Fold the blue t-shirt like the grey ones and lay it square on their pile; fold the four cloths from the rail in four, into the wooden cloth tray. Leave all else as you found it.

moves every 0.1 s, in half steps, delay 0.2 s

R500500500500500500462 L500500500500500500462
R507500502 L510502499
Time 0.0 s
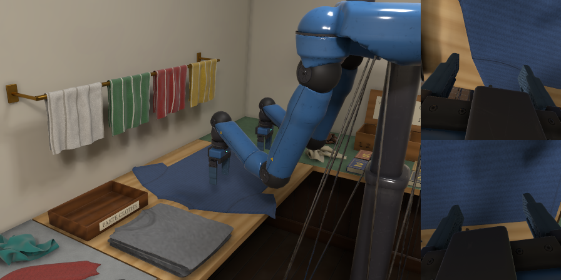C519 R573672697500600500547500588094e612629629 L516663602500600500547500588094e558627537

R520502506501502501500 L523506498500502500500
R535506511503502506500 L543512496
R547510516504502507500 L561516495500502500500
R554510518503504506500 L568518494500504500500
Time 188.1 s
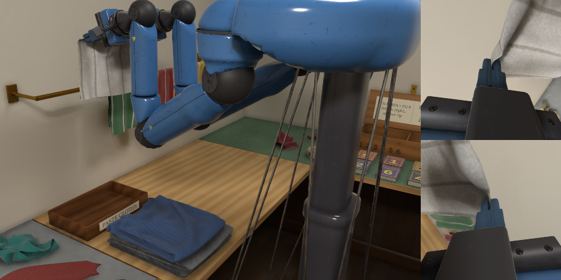C519 R439528595421533551473406518002e497588562 L414528557421533551528594482003e465588520

B500446500
B500443500
B500440500
B500438500
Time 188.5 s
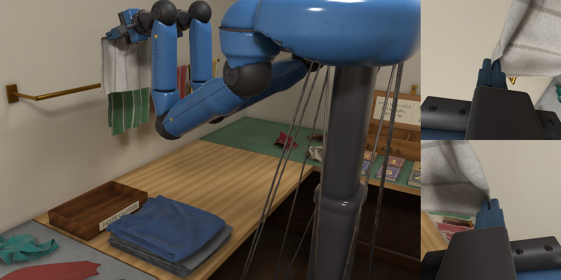C519 R451528615421533551473406518002e509588581 L427528577421533551528594482003e477588539

B500437500
B500438500
B500440500
B500443500
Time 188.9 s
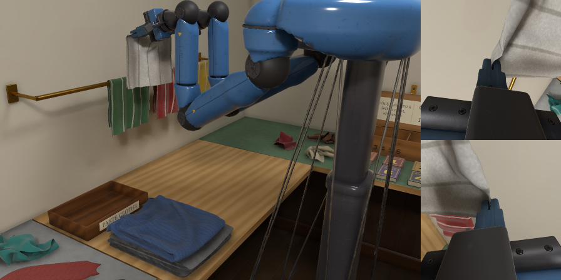C519 R466528638421533551473406519002e523588604 L442528601421533551527594482003e491588562

B500446500
B500450500
B500455500
B500460500
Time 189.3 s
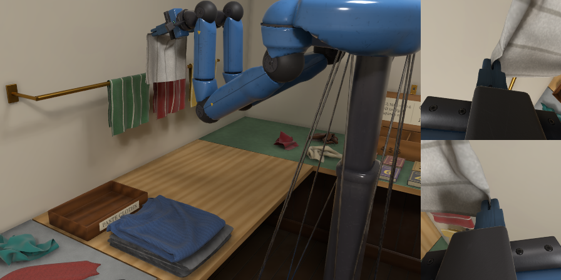C519 R480528659421533551473406519002e537588625 L456528622421533551527594482003e505588583

B500467500
B500475500
B501482500
B501490500
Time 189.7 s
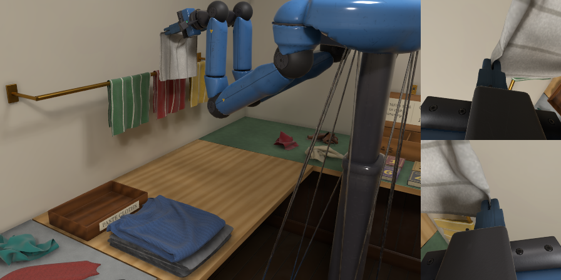C519 R489528674421533551473406519002e547588640 L465528636421533551527594482003e515588598

hold
L497500494
hold
hold
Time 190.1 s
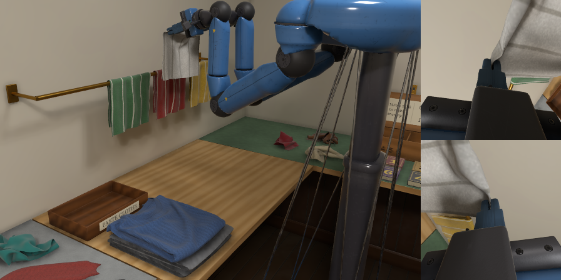C519 R491529677421533551473406519002e549588645 L466528639421533551527594482003e518588603

hold
hold
hold
hold
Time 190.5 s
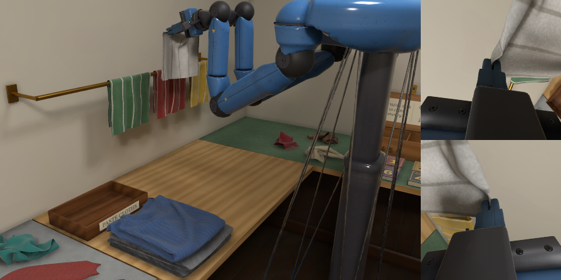C519 R491528676421533551473406518002e549588644 L466528638421533551527594482003e518588603

hold
hold
R504520499499502499500 L503520500499502499500
R508544500496506496500 L503544503496506496500
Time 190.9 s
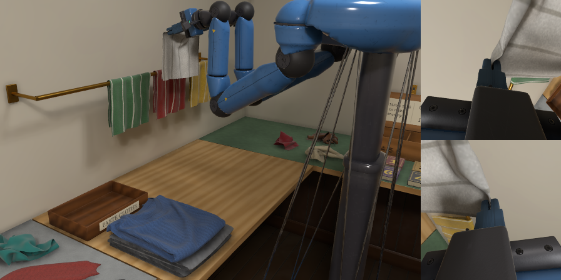C519 R490528676421533551473406518002e549588645 L466528638421533551527594482003e518588603

R511568500496508493500 L501568507496508493500
R514586501495510491500 L502586509495510491500
R517592501493510490500 L504594510493512490500
R520592501493510490500 L504592513493512490500
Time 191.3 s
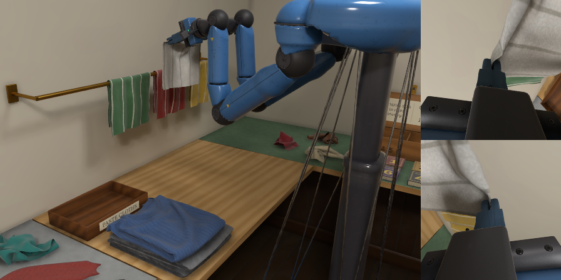C519 R492540676425538554470407522002e554594643 L466540640424538554531593478003e520595598

R521592502493512490500 L505592517492512491500
R522592504491514490500 L506590519492514491500
R525590507491518490500 L508590523492518491500
R527588508492520491500 L509590527489520491500
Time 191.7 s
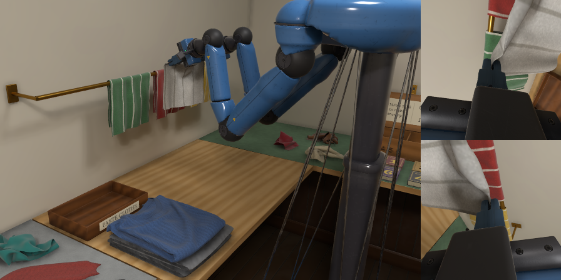C519 R497561677432546558465411530002e565606641 L467561643433546558535589470003e526607589

R528588510490522493500 L509588530489520491500
R532588511489522491500 L508586536490520493500
R533588513489520491500 L511586539490522493500
R535586514490520493500 L514586542490522493500
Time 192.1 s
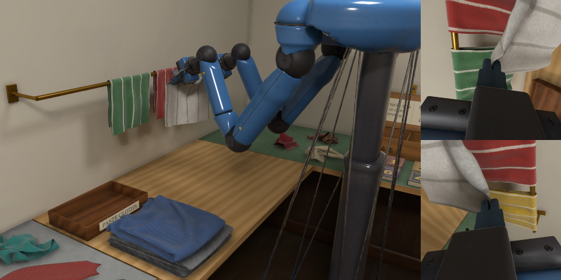C519 R503581679445554564465416542002e576615639 L469581649445555563535584458003e532614581

R536586513490522493500 L515586540490520493500
R534586510489522491500 L515584537490520493500
R532584508488520492500 L517584536488522492500
R531584507486520494500 L517586536486522494500
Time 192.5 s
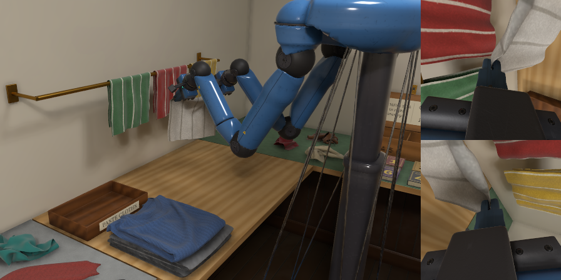C519 R510600682459562567468422553002e588621638 L472600658459562566532578447003e536618577

R534586507485522492500 L520586536486522494500
R534586507485522492500 L520582536486520494500
R532584506485520495500 L520582536486520494500
R531580504485520495500 L521580535485520495500
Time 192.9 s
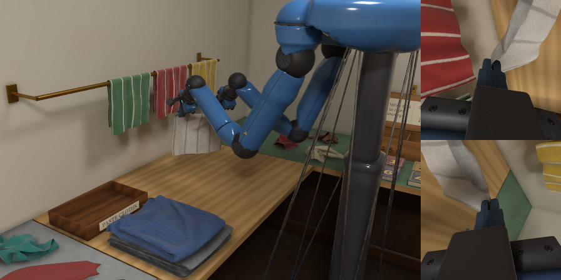C519 R517619683474571565474429566002e596625638 L476620666473571565526570434003e538618577

R525564504487516495500 L519564529489516497500
R518544502492512497500 L513544520492512497500
R511524500496506498500 L507522510
hold
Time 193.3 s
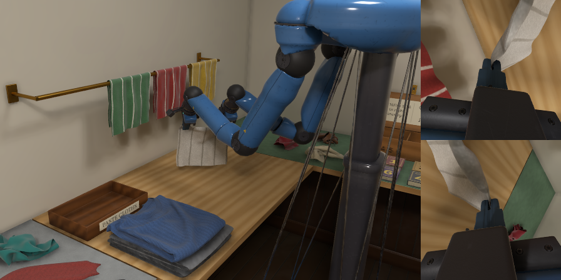C519 R523635684484578561481437575002e602627638 L480635674484578561519563425003e537617580

hold
hold
hold
hold
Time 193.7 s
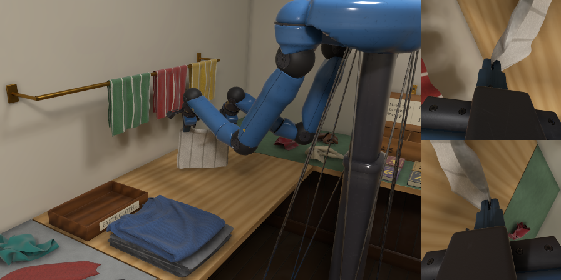C519 R524637684486578560482438576002e603627638 L480637674486579560518562424003e537617581

R499500501 L500500500
L499500501
R499498501
hold
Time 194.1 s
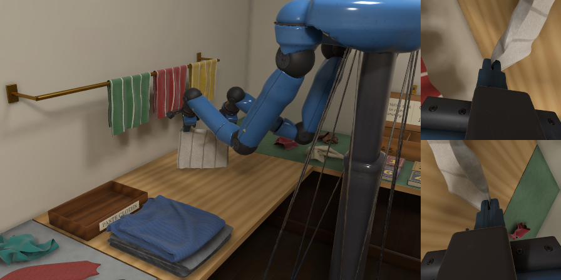C519 R524637685486578560482438576002e603627638 L480637674486579560518562424003e537617581

hold
hold
R501500499 L501500499
hold
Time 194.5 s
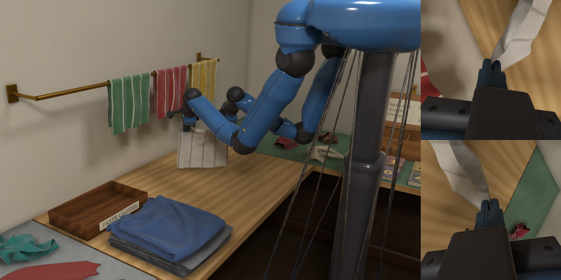C519 R524637685486578560482438576002e603627639 L480637675486579560518562424003e537616581

hold
hold
R502508493 L502506493
R505516485497500500500 L504516483
R509526475 L507526475500502500500
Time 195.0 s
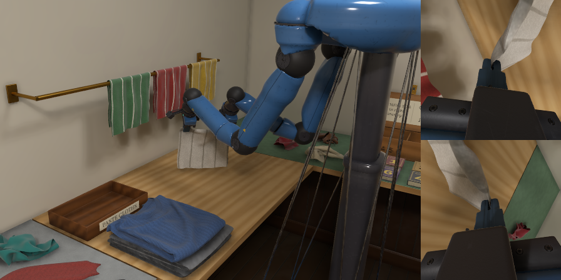C519 R524637685486578560482438576002e603627639 L480637674486579560518562424003e537617581

R511532468 L508532468
R511536465 L508536465
R510536466 L508536465
R510538469 L508538468497500500500
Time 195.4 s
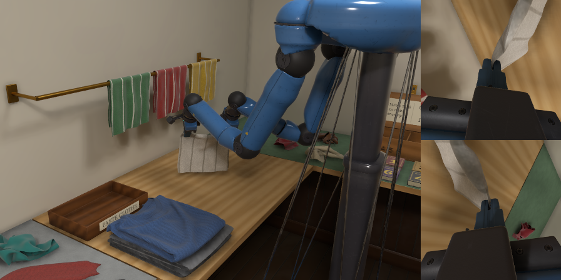C519 R526643680486579560482439577002e607628637 L481643669486579560518562423003e540619576

R507540469 L507540469
R507540469 L505540470
R507538469 L507540469
R507540469 L507538469
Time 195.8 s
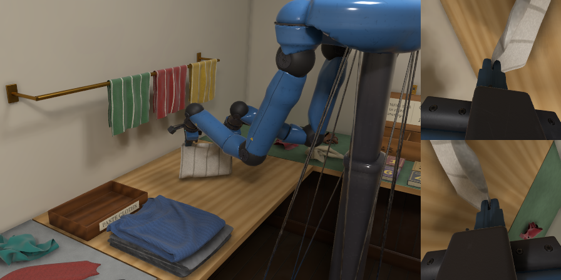C519 R528651672486579560482439577002e612629636 L483651662486579560518561423003e544623570

R507540469 L507540469
R507540469 L508540471
R507540469 L508540471
R508540471 L508540471
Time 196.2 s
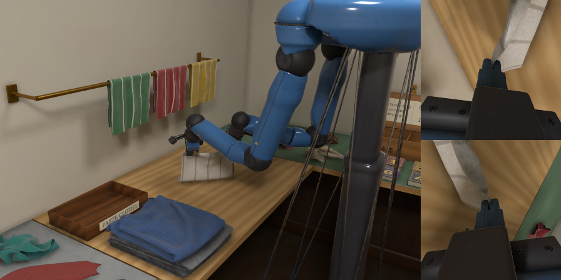C519 R529660666486579560482439577002e616629635 L484660655486579560518561423003e548625564

R510540469 L508540468
R510540469 L508540468
R510540469 L510540469
R511540468 L511540471
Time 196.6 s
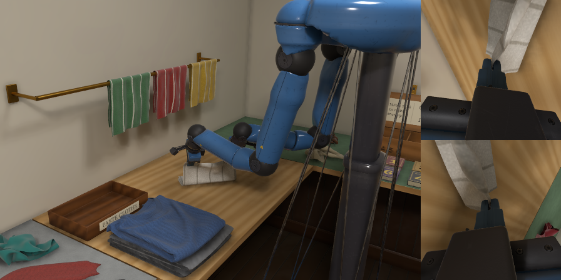C519 R531669659486579560482439577002e618629634 L486669649486579559518561423003e552627559

R511540468 L511540468
R510538469 L511538468
R511536468 L511538468
R511532465 L510534466
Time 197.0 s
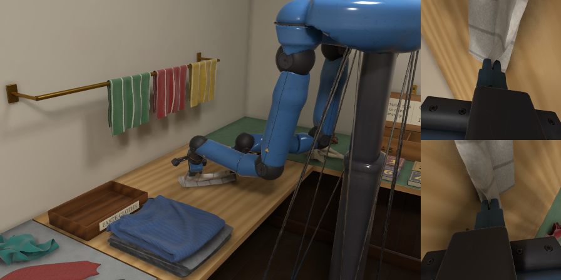C519 R533678652486579560482439577002e619629634 L488678642486579560518561423003e556628554

R511530462 L511530462
R510526458 L512524459
R510522458 L510520458
R508516465 L508516465
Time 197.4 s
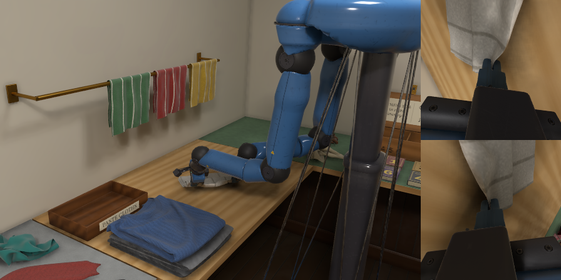C519 R535686644486579560482438577002e619629633 L491686634486579559518561423003e561629550

R505510473 L505510473
R502504487 L503506486
hold
R500500500 L500502500
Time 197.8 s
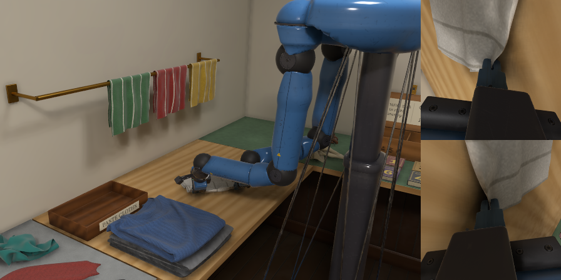C519 R537690636486579560482439577002e618629632 L492689626486579560518561423003e565630546

hold
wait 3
L500502497
hold
hold
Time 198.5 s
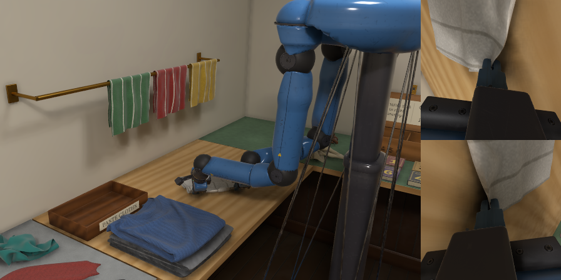C519 R537690636486579560482439577002e618629632 L493690626486579560518561423003e565630546

hold
L502500496
L503500492500500500500
R501502499500502500500 L503502486
L504502483
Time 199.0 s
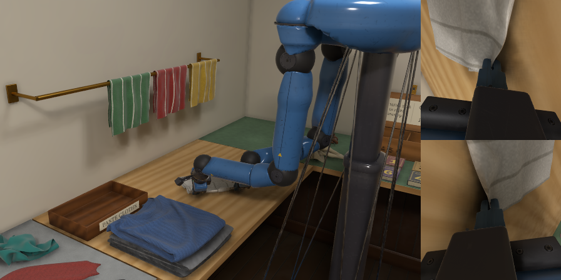C519 R537690636486579560482439577002e618629632 L493690625486579560518561423003e566630546

L505502485
R499500499 L503502489500500500500
hold
hold
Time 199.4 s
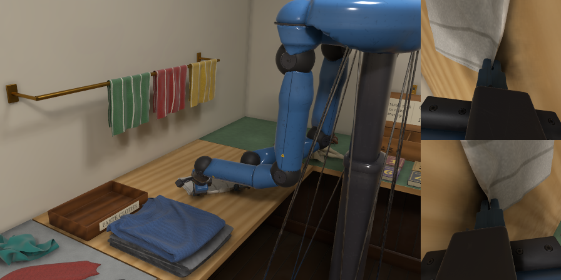C519 R537690636486579560483439577002e617629632 L493690622486579560518562423003e568630544

hold
R500500500500500500514 L499500499500500500513
hold
hold
hold
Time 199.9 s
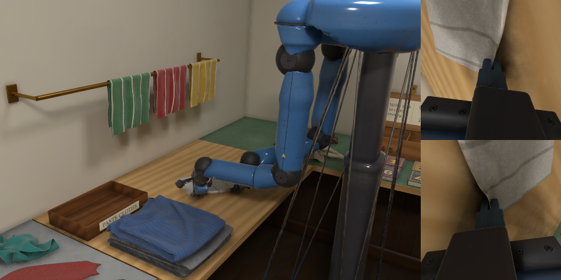C519 R537690636486579560483439577002e617629632 L493690621486578561518562424003e568630544

L503506497
hold
hold
hold
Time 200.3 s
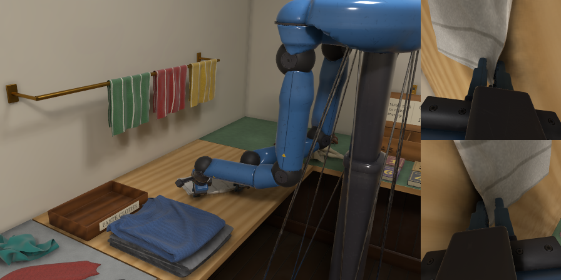C519 R537689636486579560483438577015e617629632 L493689622486578561518562424015e568629544

hold
hold
R502496485 L503496486
R505484473 L505482476
R505466476496496498500 L507464475496496498500
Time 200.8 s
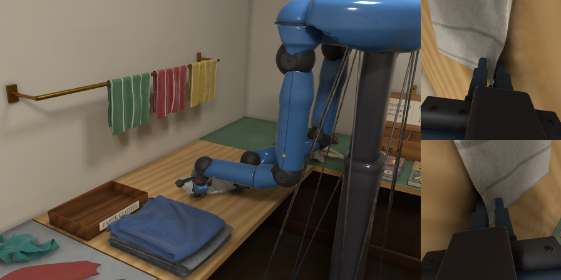C519 R537689636486578561483438576015e617629632 L493689622486578561518563424015e568630544

R506458486494490497500 L511456476494490497500
R504456504490482495500 L516454488490482495500
R504456519485474492500 L517456498483476494500
R504458531483470494500 L518460502482472492500
